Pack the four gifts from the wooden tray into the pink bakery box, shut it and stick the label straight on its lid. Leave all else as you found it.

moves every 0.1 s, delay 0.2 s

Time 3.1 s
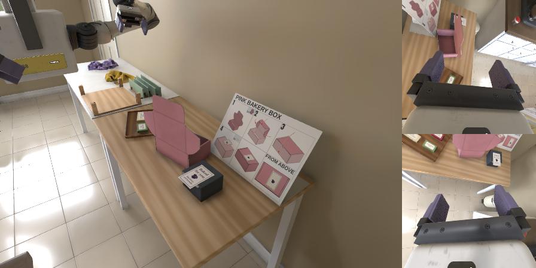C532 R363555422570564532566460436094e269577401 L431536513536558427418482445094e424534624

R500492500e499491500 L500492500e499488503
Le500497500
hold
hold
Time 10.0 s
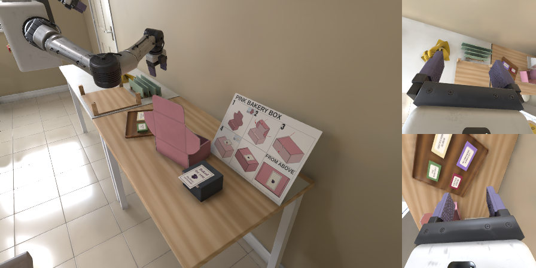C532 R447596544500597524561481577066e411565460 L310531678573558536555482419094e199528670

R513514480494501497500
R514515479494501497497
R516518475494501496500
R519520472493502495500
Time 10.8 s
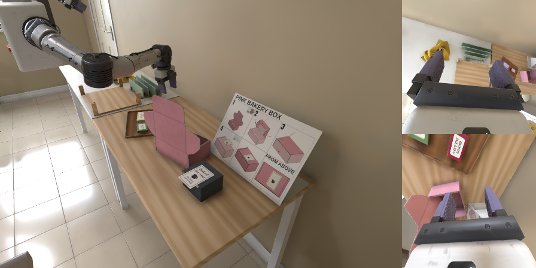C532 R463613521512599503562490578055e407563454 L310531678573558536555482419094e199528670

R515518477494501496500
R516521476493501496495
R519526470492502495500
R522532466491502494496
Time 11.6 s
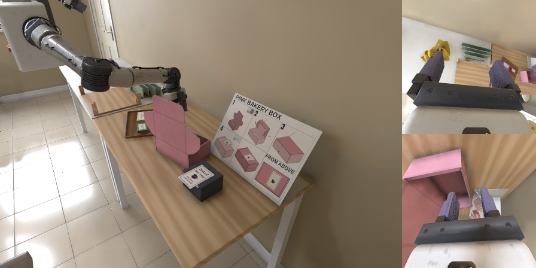C532 R478634498524595482565498576046e406570456 L310531678573558536555482419094e199528670

R505509495e501503503
R501503499
hold
hold
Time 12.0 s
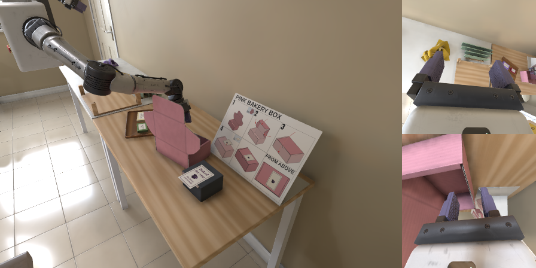C532 R481641493528593476566500575046e407571457 L310531678573558537555482419094e199528670

R501509500500500500496
R501517499500500500484
R500524500
R500524500500500500479
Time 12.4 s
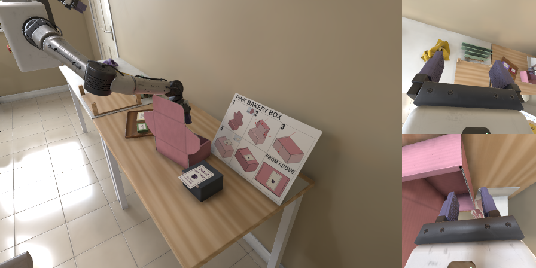C532 R481645493528593475566500575046e407573458 L310531678573558537555482419094e199528670

R500521501
R500514500
R500507500
R500502500
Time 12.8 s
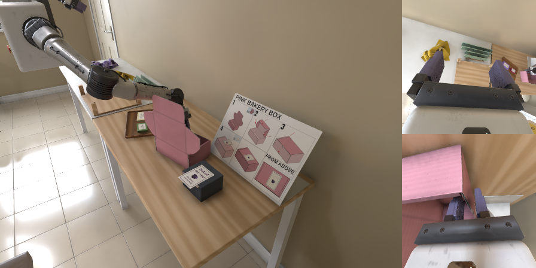C532 R481653493528593475566500575025e407578461 L310531678573558537555482419094e199528670

hold
R500500500500500500475
hold
hold
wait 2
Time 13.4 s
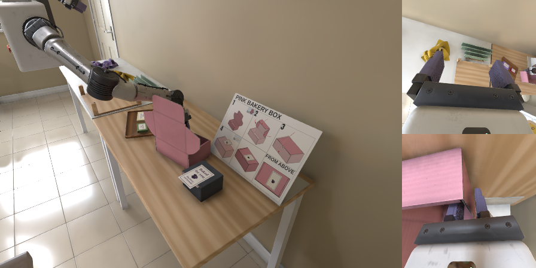C532 R481654493528593475566500575020e407578461 L310531678573558536555482419094e199528670

hold
hold
hold
hold
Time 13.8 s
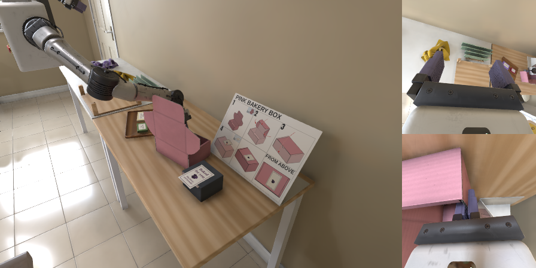C532 R481654493528593475566500575003e407578462 L310531678573558537555482419094e199528670

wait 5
R490499499500496500500
R480499499500490500500
R474500497500485500500
R474500497500483500500
R476500496500482500500
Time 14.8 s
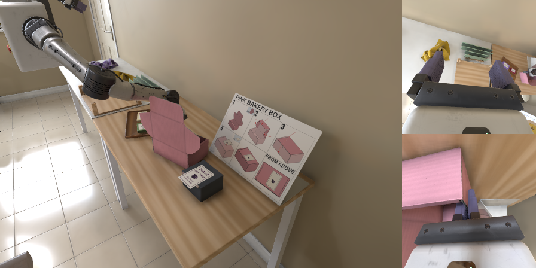C532 R474654493531593479555500583003e404574455 L310531678573558536555482419094e199528670

R478500496500481500500
R480500495500481500500
R481500494500481500500
R482500493499481501500
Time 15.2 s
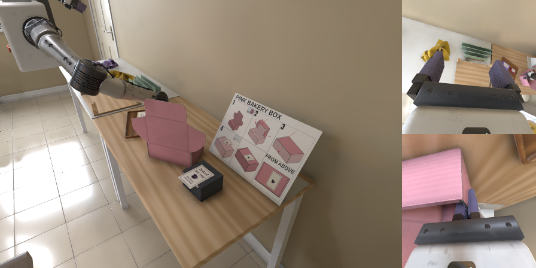C532 R465654491536593489530499595003e400566447 L310531678573558536555482419094e199528670

R483500493499481500500
R485500492500481500500
R486500491500481500500
R487500490500481500500
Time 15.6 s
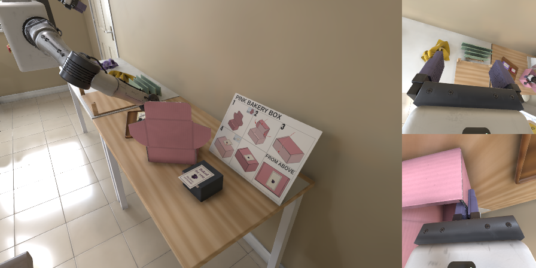C532 R457654488538593499502500600003e398558443 L310531678573558536555482419094e199528670

R488499489500481500500
R489499489500481500500
R489500488500481500500
R491500488500481500500
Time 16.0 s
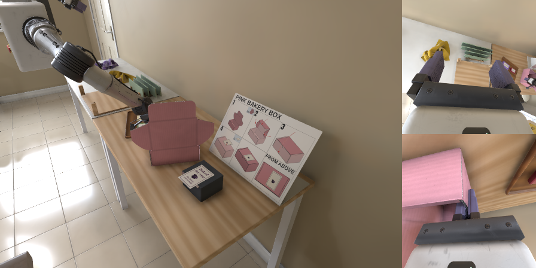C532 R452654484536593510474500597003e396551440 L310531678573558536555482419094e199528670

R492500487499482500500
R493500487500482500500
R493500486500481500500
R495500487500482500500
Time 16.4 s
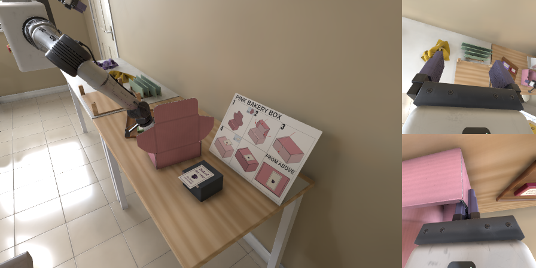C532 R448654479532593520449500586003e395546439 L310531678573558536555482419094e199528670

R497500488499484500500
R498500489499485500500
R498500488500485500500
R499500488500485500500
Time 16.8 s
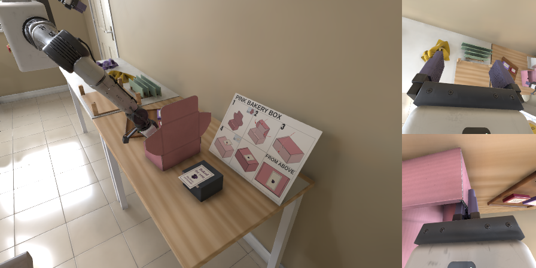C532 R446654473526593527429500571003e395543438 L310531678573558537555482419094e199528670

R500500487499484500500
R500500486500482500500
R500500485500481500500
R502500485500480500500
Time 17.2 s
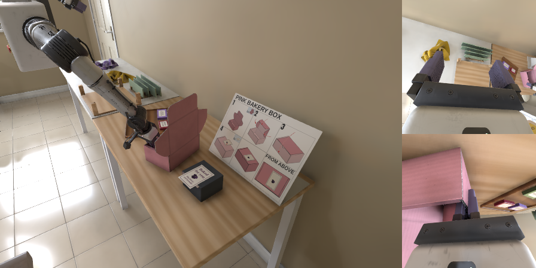C532 R446654468519593532415500552003e394544438 L310531678573558536555482419094e199528670

R504500486500480500500
R504500487500481500500
R505500487499481499500
R506500487499481499500
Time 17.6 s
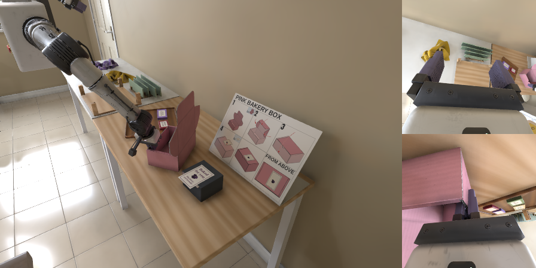C532 R448654461508593537403499522003e394546438 L310531678573558536555482419094e199528670

R507500488500483500500
R506500490500485500524
R504500494500490500500
hold
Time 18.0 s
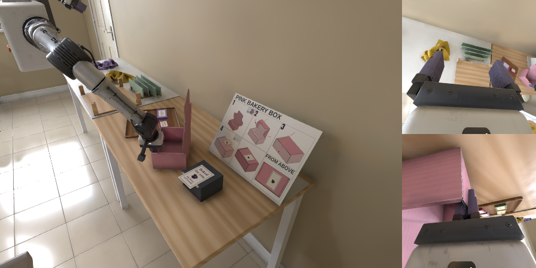C532 R450654457500593538400500500003e395550439 L310531678573558537555482419094e199528670

hold
hold
R500500499
hold
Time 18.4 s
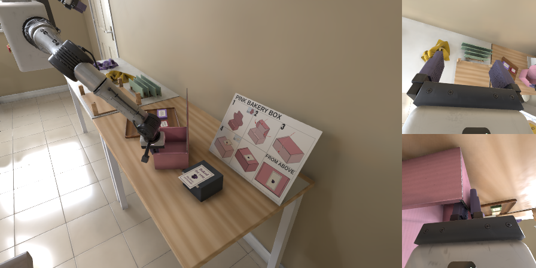C532 R450654457498593538400500496019e396551440 L310531678573558536555482419094e199528670

hold
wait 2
R500489500
R500476501499500500503
R500462507498500499500
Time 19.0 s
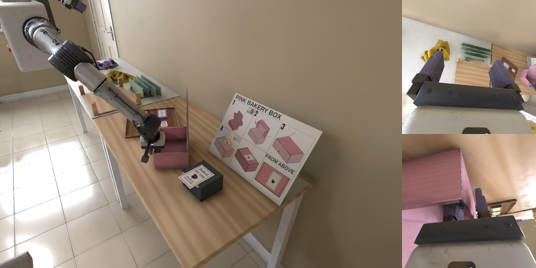C532 R450654456498593538400500497027e395550439 L310531678573558537555482419094e199528670

R499457517496499499509
R498464532494498499500
R497476545493498499505
R496486550493499499500
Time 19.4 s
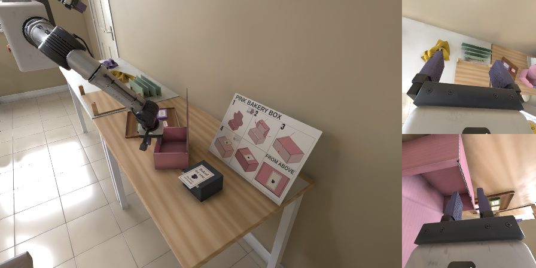C532 R450638461499594533400501496036e392536437 L310531678573558536555482419094e199528670

R496491548493499499503
R496496540494499500500
R497498533495499500503
R498499528496499499500
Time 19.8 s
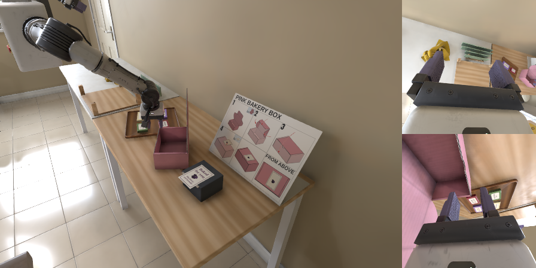C532 R448632481500597523400502493044e394537438 L310531678573558537555482419094e199528670

R498499526496499499500
R498500525497499500500
R498500526497499500507
R497501531495499500500
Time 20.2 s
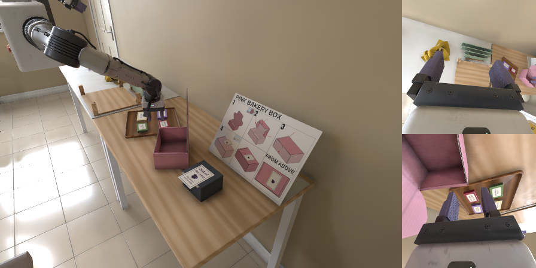C532 R447632493501599517400502492047e396543439 L310531678573558537555482419094e199528670

R496501537494499499500
R497502535495499499500
R498502528496499500505e510521513
R498503525496499500500e510519514
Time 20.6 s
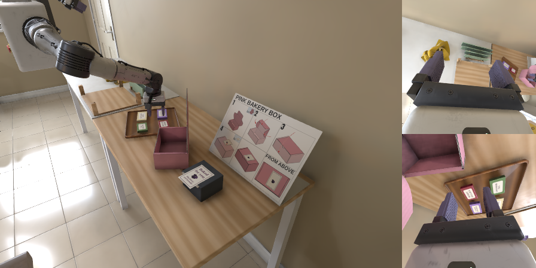C532 R446632507501599510400502490054e400555444 L310531678573558537555482419094e199528670

R498502527496499499503
R497504528496499500500
R497504528496499500503
R498504527496499500500
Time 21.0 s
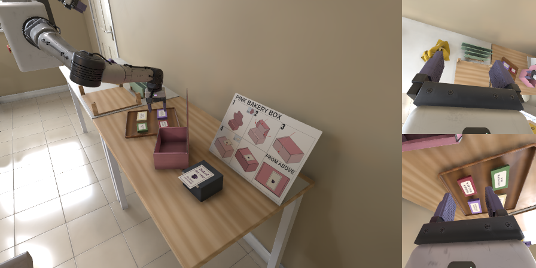C532 R445633518502600504401502489062e404564451 L310531678573558537555482419094e199528670

R498504527496499499500
R498504526496499499500
R497505526496499500506
R497506528496499500500
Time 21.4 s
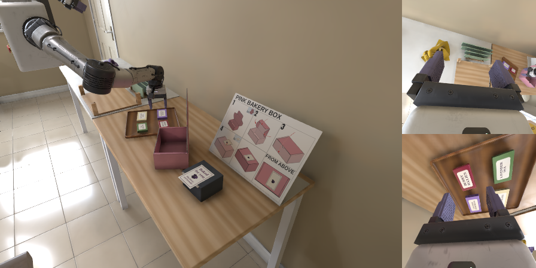C532 R444635530503600498401502487065e408573460 L310531678573558537555482419094e199528670

R497508531495499500505
R497512539494499500500
R496516546493499499506
R496522547492498499500
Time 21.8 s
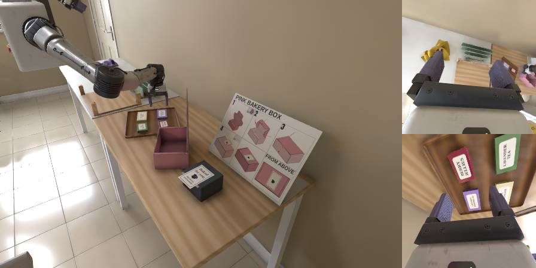C532 R443638542502600491401501486076e412582474 L310531678573558537555482419094e199528670

R496526542492498499500
R497524529494499500500
R498518515496499500500
R500509505
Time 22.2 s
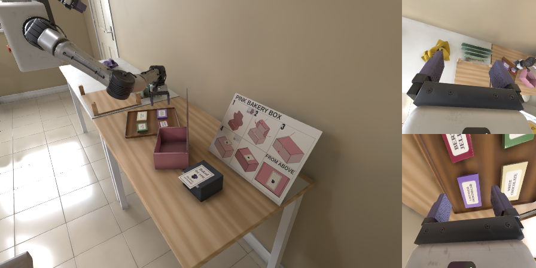C532 R441647561503598480401500483082e414592495 L310531678573558537555482419094e199528670

R500503501500500499503
hold
R500500500500500500500
R500500500
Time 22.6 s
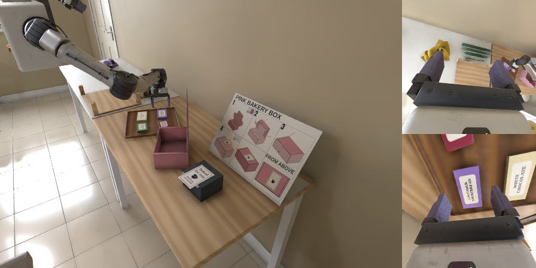C532 R441651563504597478401500483082e414593497 L310531678573558537555482419094e199528670

hold
hold
hold
R500508500
R501518501
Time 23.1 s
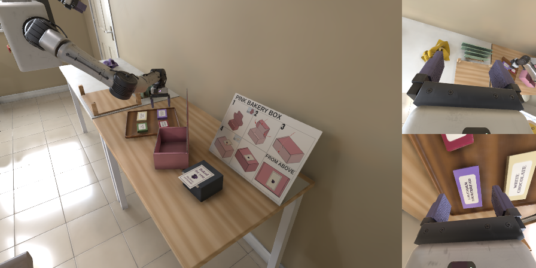C532 R441651563504597478401500483085e414593497 L310531678573558537555482419094e199528670

R500525501
R500526501
R500522500
R500517500
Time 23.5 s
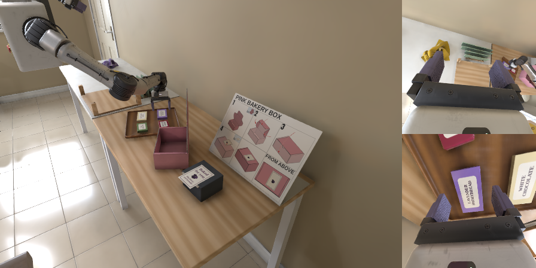C532 R441659564504597478401500483085e412596499 L310531678573558537555482419094e199528670

R500509500
hold
hold
R500500500500500500466
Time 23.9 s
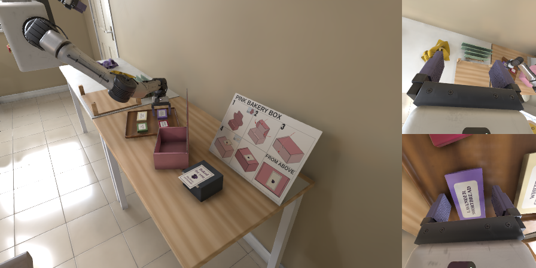C532 R441665564504597478401500483085e411598501 L310531678573558536555482419094e199528670

hold
hold
hold
hold
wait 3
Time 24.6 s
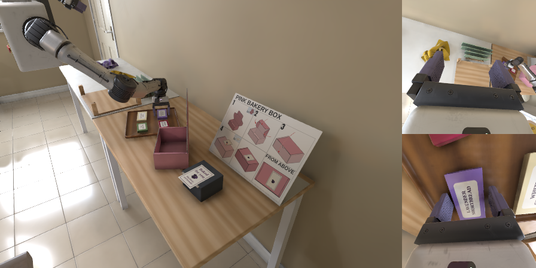C532 R441665564504597478401500483065e411598501 L310531678573558537555482419094e199528670

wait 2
R500498500500500500494
R500488500
R501478500
R501476500
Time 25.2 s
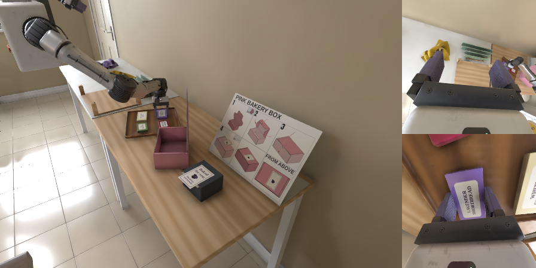C532 R441664564504597478401500483057e411597500 L310531678573558537555482419094e199528670

R501480500
R500488500
hold
hold
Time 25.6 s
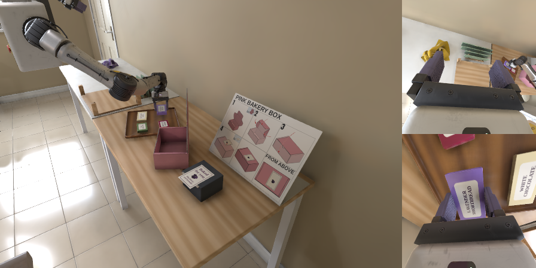C532 R441655564504597478401500483057e413595498 L310531678573558536555482419094e199528670

hold
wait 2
R501491494
R503480487500501500500
R508473474500502500500
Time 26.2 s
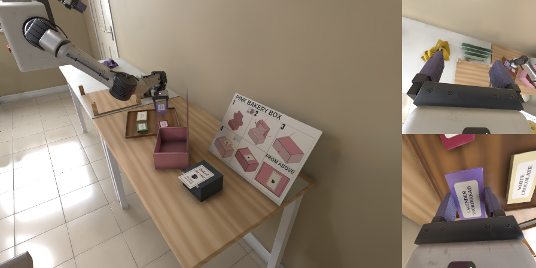C532 R441654564504597478401500483057e413594497 L310531678573558537555482419094e199528670

R511471463500502500500
R512474455500502500500
R513479453500502500500
R511486459500502501500
